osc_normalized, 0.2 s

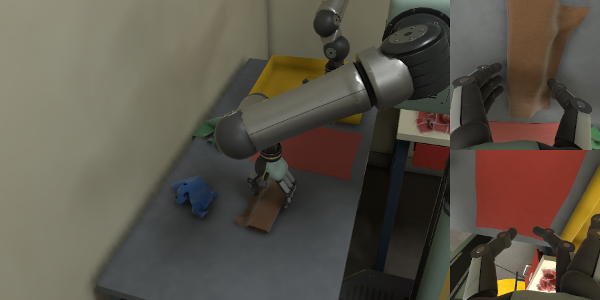R 285 -248 128, 0 1 -100, 30 -95 -1, 27, tips 0 -23 145, 23 103 129, 0 21 146, -23 103 129. L 393 78 39, 0 0 -100, 100 -5 0, 78, tips 0 49 145, 23 -47 147, 0 -47 147, -23 -47 147. Base. Camera 96 1051 998, 32 -72 -61, -93 -35 -7

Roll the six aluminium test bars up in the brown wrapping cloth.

[0.000, 0.000, 0.000, 0.000, 0.000, 0.000, 0.57, 0.000, 0.000, 0.000, 0.000, 0.000, 0.000, 0.000, 0.000, 0.000, 0.000, 0.000, 0.000, 0.004, 0.001, -0.076, 0.000, 0.000, 0.000, -0.24, 0.000, 0.000, 0.000, 0.000, 0.000, 0.000, 0.000, 0.000, 0.000, 0.000, 0.000, 0.000, 0.000, 0.000, 0.000]
